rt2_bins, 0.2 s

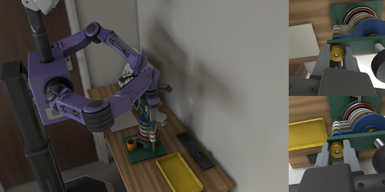R 438 -303 247, 0 0 -100, -2 100 0, 25. L 447 -147 248, 0 0 -100, -33 -95 0, 26. Base. Camera 94 -1236 974, 27 81 -52, 93 -36 -6

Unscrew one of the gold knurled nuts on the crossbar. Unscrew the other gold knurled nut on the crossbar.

0 127 128 128 128 127 213 212 128 128 128 128 128 213 210 128 128 128
